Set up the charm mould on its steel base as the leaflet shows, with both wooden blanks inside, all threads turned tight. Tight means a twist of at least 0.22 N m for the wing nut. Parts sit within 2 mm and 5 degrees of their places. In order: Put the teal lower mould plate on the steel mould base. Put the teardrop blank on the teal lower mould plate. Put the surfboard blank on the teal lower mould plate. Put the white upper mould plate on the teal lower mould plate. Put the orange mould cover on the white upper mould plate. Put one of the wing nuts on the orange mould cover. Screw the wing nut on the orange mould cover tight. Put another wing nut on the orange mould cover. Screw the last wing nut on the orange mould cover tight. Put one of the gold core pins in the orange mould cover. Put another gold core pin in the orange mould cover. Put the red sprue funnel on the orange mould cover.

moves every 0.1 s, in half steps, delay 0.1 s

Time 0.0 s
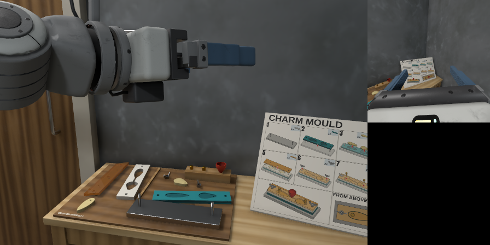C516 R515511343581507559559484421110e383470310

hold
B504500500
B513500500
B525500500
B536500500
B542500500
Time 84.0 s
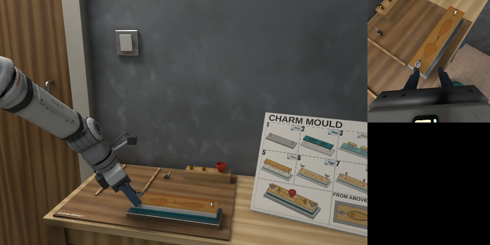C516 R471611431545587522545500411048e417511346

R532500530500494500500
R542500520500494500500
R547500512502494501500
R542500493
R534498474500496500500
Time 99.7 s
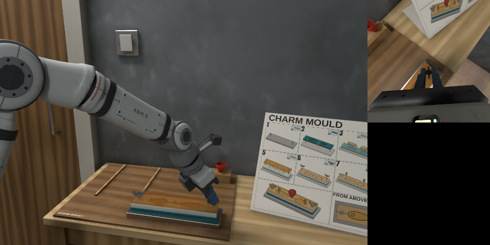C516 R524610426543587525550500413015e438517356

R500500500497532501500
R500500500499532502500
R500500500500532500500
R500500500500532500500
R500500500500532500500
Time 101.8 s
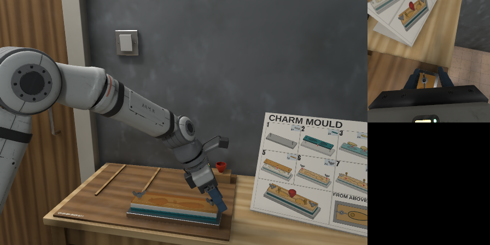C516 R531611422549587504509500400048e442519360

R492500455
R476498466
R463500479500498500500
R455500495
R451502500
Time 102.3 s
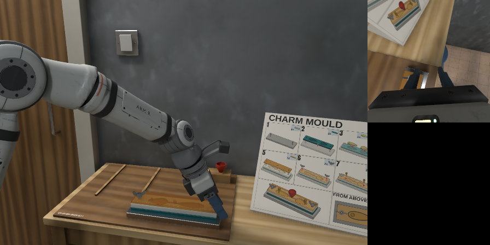C516 R526611414549587505510500401048e437516355

R461498516500498500500
R473500535
R493500546500498500500
R508500545
R526500534500496500500
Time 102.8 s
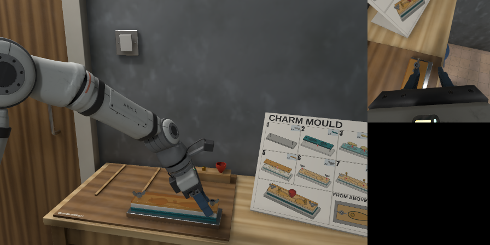C516 R520611420550587505511500401047e436516358

R538500519
R546500507
R547500497500498500500
R538500481
R527498465
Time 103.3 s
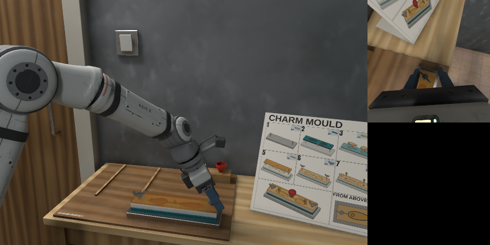C516 R529611423549587506513499401048e442519360

R507498456500498500500
R489498456
R474500466500498500500
R463500479
R456500493500498500500
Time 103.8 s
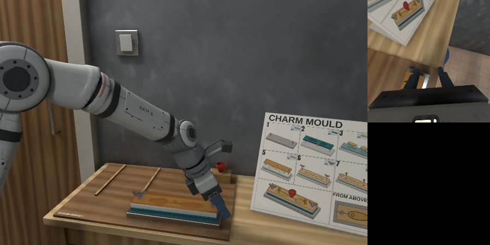C516 R528611414549587507515500401048e438516355

R452502498
R463500517500498500500
R475500536500498500500
R495498547
R510498546500498500500
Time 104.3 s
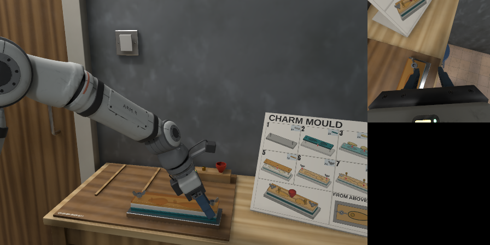C516 R520611418549587508516500401047e435516355

R526500534500496500500
R538500519
R547500505
R547500497
R538502481500498500500
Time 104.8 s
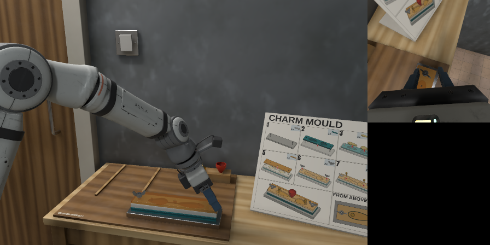C516 R528611424549587508517500402048e441519360

R525500469
R514498471
hold
hold
hold
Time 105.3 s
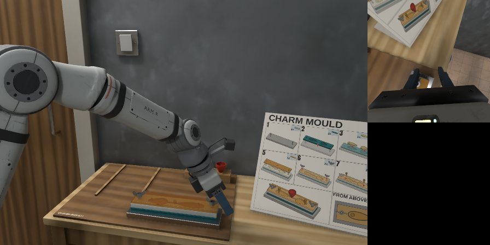C516 R532611419549587509518500402048e442519358

R491500482500498500500
R481500468
R469500466
R462500481500498500500
R456500493
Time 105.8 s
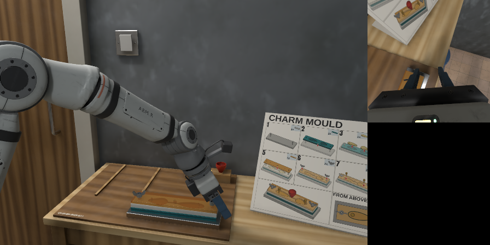C516 R528611415549587510519500402048e438516354

R452500498
R462498519500498500500
R475500536
R495500545
R511500544499496502500
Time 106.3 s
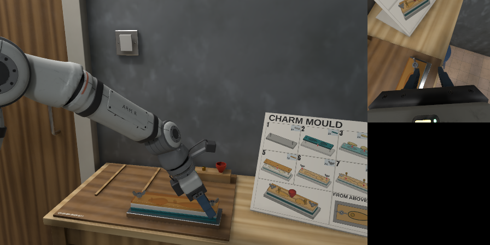C516 R520611418549587510520500402047e435515355

R529500533
R540500520
R547500505
R547500497501498498500
R536500481
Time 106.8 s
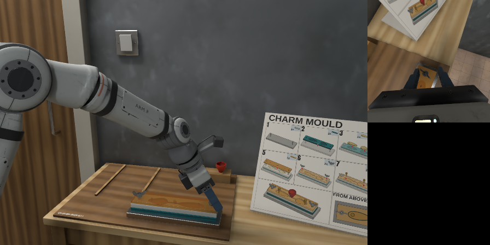C516 R528611424548587511522500402048e441519359

R525500464
R505498455500498500500
R488500456500498500500
R471500467
R462500481
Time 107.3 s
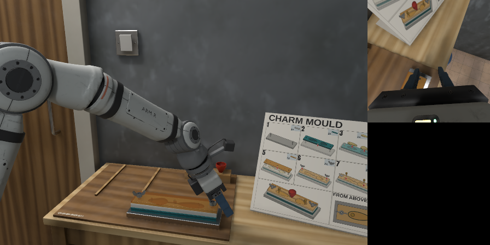C516 R530611416548587512524500403048e439516354

R454500493498498499500
R452500498
R462498519500496500500
R477500537
R495502545
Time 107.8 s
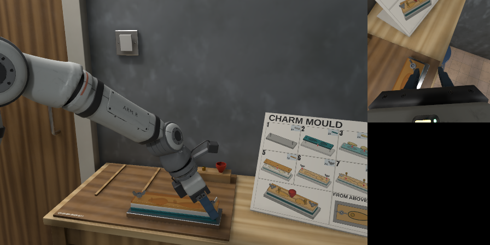C516 R521610416549587513525500403047e434515353

R512502544499498502500
R529500533
R540500520
R544500507500498500500
R544500500
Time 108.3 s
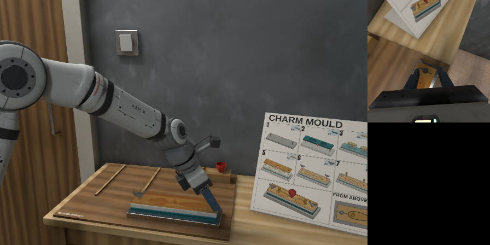C516 R526611424547587513526500404048e440518359

R530500498501498498500
R511498499
R486498510
R472498520
R465500516
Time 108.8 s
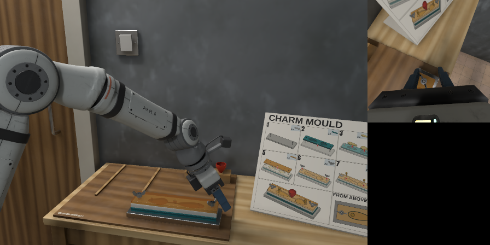C516 R529611425548587513527500404048e441519360

R470502502
R482502496
hold
R500500500
R501500498499500502460
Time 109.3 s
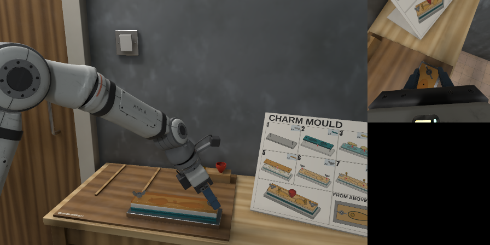C516 R524611426548587513527500404048e439518359

hold
R500500500500500500500
hold
hold
hold
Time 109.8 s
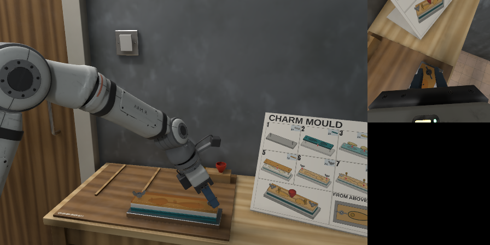C516 R524611426548587513527500404020e439518359

hold
hold
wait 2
R500500500500516500500
R500500500500532500500
R501500498500542500500
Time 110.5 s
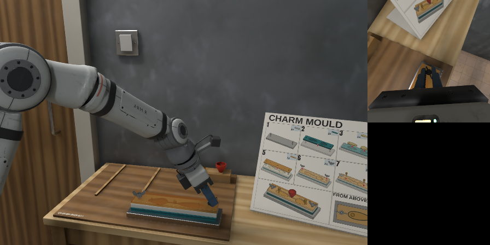C516 R524611426549587510521500402014e439518360

R501500498500542500500
R501500498500542500500
R501500498500542500500
R501500498500542500500
R501500498500542500500
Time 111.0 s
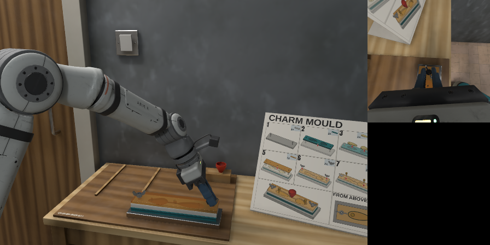C516 R524611426549587492485500401014e441521366

R501500498500544500500
R499500497500544500500
R499500497500542500500
R499500497500540500500
R498500499500534500500
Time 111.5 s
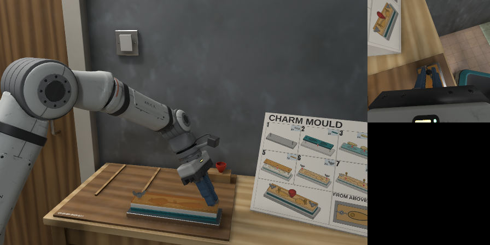C516 R524611425543587476452500412014e445526373

R498500499500524500500
R500500500500494500500
hold
hold
hold
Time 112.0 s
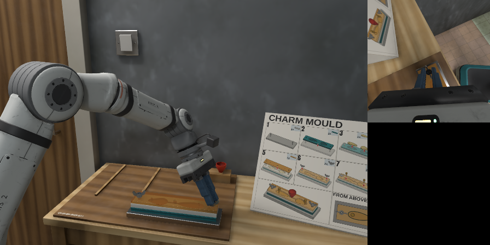C516 R524611425542587474446501416014e445526373

hold
R501500498500500500514
hold
hold
hold
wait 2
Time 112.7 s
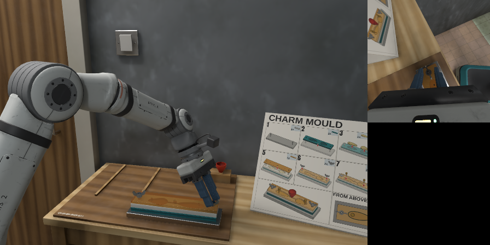C516 R524611425542587474446500416028e445526373

R499494502
R499478502
R498460506499496502500
R498450525501486504500
R499454552500472506500
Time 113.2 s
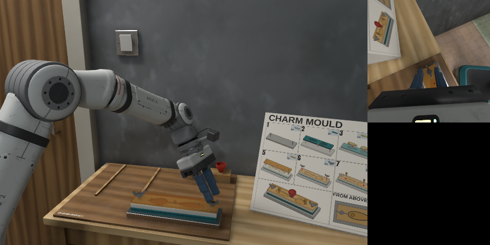C516 R524605427542588475450500414028e444525372

R499468584501456509500
R498484605503444510500
R499496616504438508500
R499502620504436506500
R499510620504436501500
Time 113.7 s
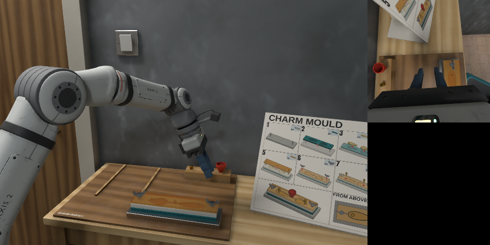C516 R523600452542591496493499400028e446530380

R497512620504436499500
R496516617504436495500
R497516615504436493500
R497520607505442491500
R498520592506452489500
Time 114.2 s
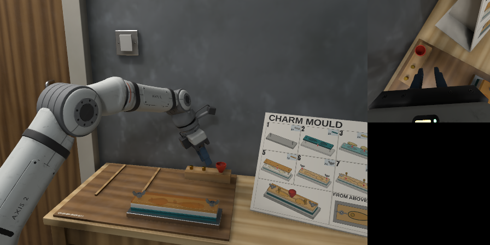C516 R522604481541589521545500411028e449540391

R499520565505464491500
R498516542504476495500
R502508520
hold
R499500502501500498500
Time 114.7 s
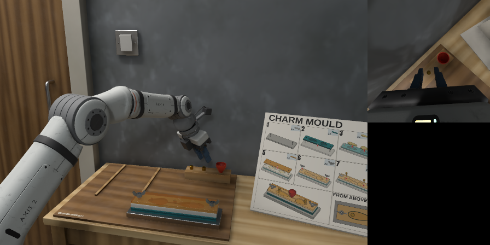C516 R522607491539587530561500421028e451545395

hold
R498500499
hold
hold
R500502500
R501512498499500502500
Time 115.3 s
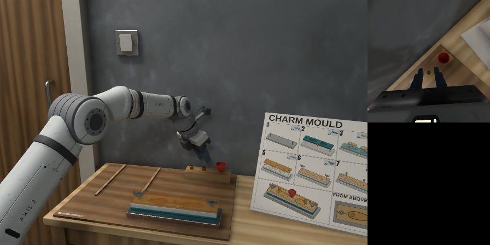C516 R522607491540586530561499421028e450544395

R499522497
R499530497
R498530499
R500526500
R500520500
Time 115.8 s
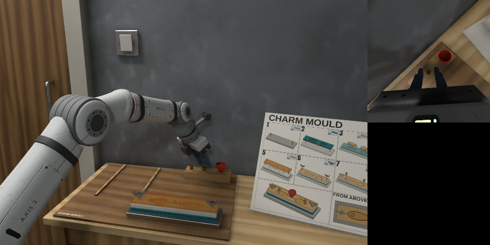C516 R522614491540587530561500421028e451545396

hold
hold
hold
R498500499500500500479
hold
hold
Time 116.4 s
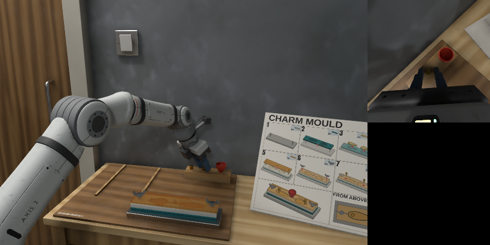C516 R522616491539587530561500421026e451546396

hold
hold
hold
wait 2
R501480498
R501462498
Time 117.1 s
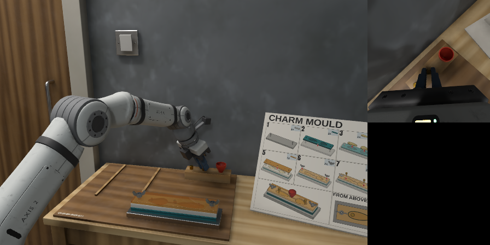C516 R522616491539587530561500421012e451545396

R501444498
R499442497500502500500
R485444482500506500500
R468450464500512500500
R449456438500520500500
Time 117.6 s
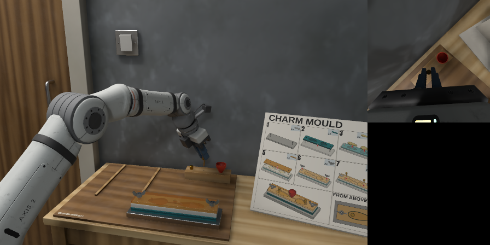C516 R520603488540587529559500419012e448539391

R437462424500526500500
R428468414498530499500
R425470411498530499500
R425478411497530501500
R425482409499532502500
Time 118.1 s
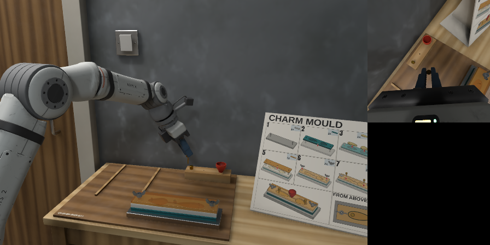C516 R504594469546586520539500408012e434523375

R425488411500532500500
R423492410498532499500
R423500408498530499500
R427508412497530501500
R434522421499528502500
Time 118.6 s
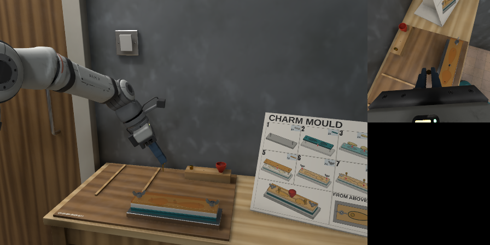C516 R485592446550586507514500401012e422514359

R445534437499524502500
R465540461
R482536479498506499500
R494524494
R498510499500502500500
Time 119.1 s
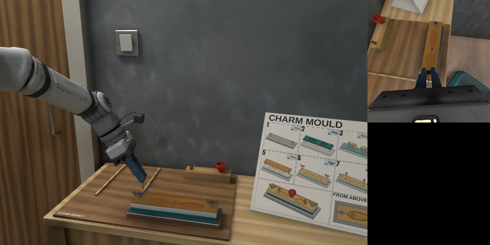C516 R476600435551586500500499400012e419513355

hold
hold
hold
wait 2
R517502499
R534504499
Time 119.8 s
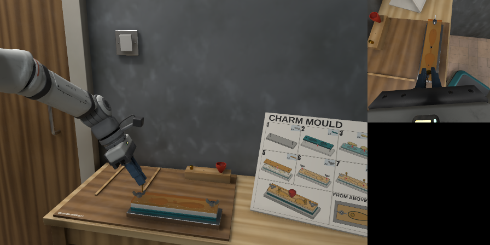C516 R476601435550586499500500400012e419513355

R536510500
R525512500
R512508502
hold
R500500500
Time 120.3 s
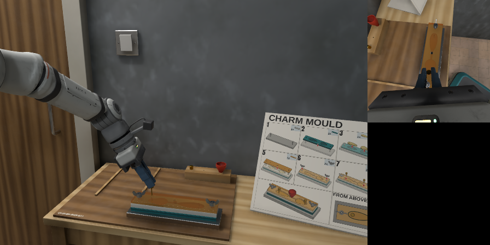C516 R482603435550586499500500400012e421514357

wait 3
R500500500
R500504500
R500508500
R500512500
R500512500
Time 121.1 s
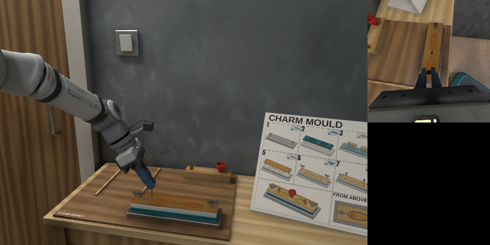C516 R482604435550586499500500400012e422514358

R500512500
R500510500
R500512500
R500512500
R501512498
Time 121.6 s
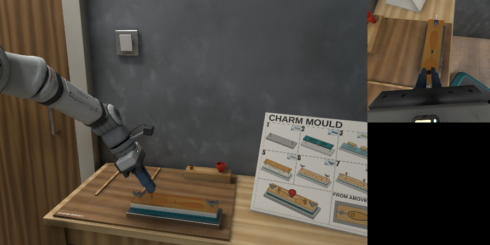C516 R482608435550586499500500400012e422514359

R500510500
R500510500
R500512500
R500512500
R500512500
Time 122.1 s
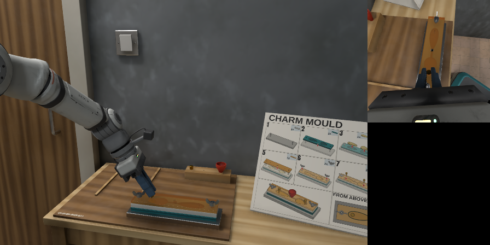C516 R482610435550586499500500400012e423515360

R500510500
hold
R500500500
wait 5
R500500500500500500512
hold
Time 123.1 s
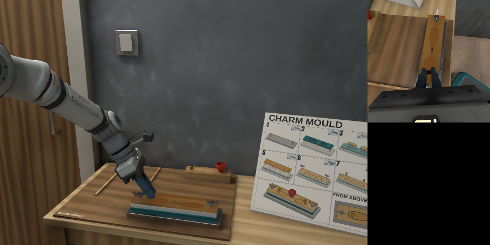C516 R482611435550586499500500400012e423515360

hold
hold
R501498498
R501488498
R500476500501500503506
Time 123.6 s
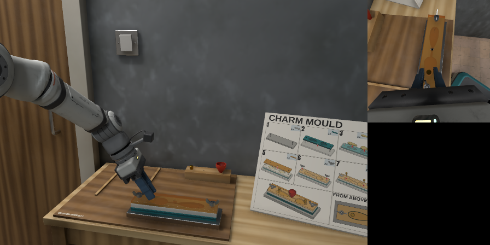C516 R482611435550586499500500400024e423515360

R508462515501496503500
R519456536499490504500
R534462567499480504500
R546476589498472506500
R551488604499468504500
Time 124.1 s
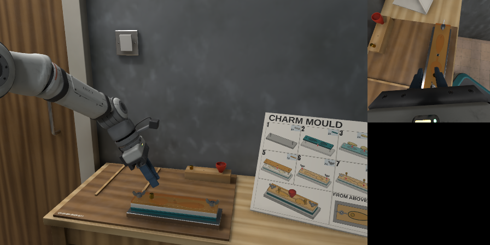C516 R487602444548588504509499400030e426517365

R554498607499466502500
R554504607502464501500
R555508605502464501500
R555510605503464499500
R555514605503464497500
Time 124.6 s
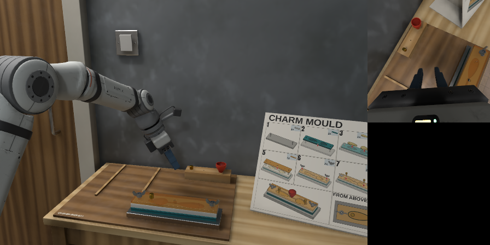C516 R500602470543589516538499407030e436528382

R549516599506466496500
R543518586506470496500
R533518564504478495500
R523516544503486497500
R511510523503492497500
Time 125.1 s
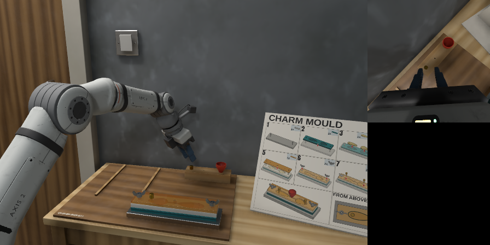C516 R510607491540587528559499419030e445540394

R504504508
hold
R498498499500500500500
hold
hold
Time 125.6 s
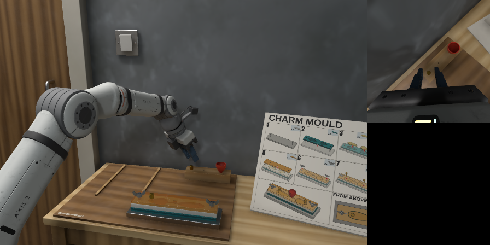C516 R511608493540587530561500421030e445541395

R500500500
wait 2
R500512500
R498524499
R498532499499500502500
R498530499
R501526498
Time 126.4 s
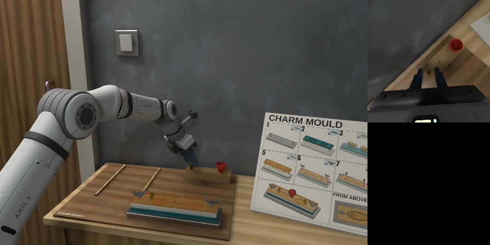C516 R511613493539587530561500421030e445542395

R500520500
R500510500
R500504500
hold
R501500498500500500477
hold
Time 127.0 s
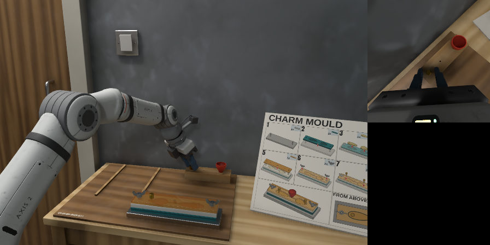C516 R511616493539587530561500421030e446543396

hold
hold
hold
hold
hold
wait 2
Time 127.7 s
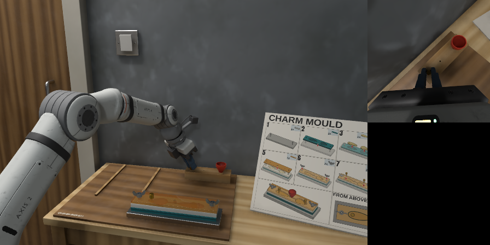C516 R511616493539587530561500421012e446543396

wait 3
R500480500
R500462500
R498444499
R499444496500502500500
R498448474500508500500
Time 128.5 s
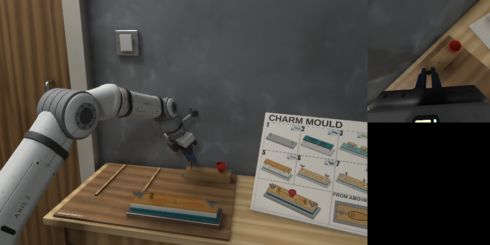C516 R511607493539587530561500420012e445541394

R499456447500516500500
R497468415500524500500
R497478396500530500500
R497486385500532500500
R496488380498534499500
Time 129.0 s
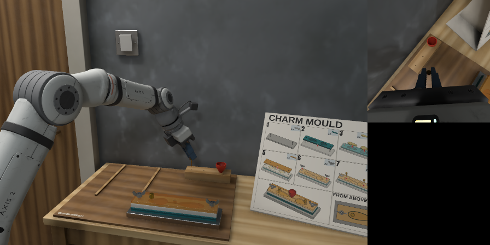C516 R511599472545587522543501410012e440528381

R496494380498534499500
R496496380498536499500
R496500380497536501500
R496502382497534501500
R494504394500530500500
